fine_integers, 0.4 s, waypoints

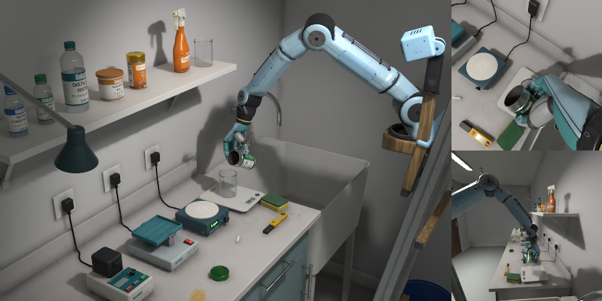R 739 195 190, -48 23 -85, 88 15 -45, 51, tips 15 13 124, 21 79 125, 4 79 126, -13 77 121, -28 75 109. Camera -278 1774 1068, 51 -75 -41, -83 -56 -1
73937,19473,19049,-17461,-19292,2123,5121,1529,1295,12435,2063,7902,12542,388,7931,12556,-1268,7746,12139,-2752,7513,10915

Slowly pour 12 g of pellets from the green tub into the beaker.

78321,14509,18434,-17895,-19487,3260,3626,1650,3402,12126,2106,6718,12411,408,7227,12420,-1237,7535,12183,-2744,7521,10915
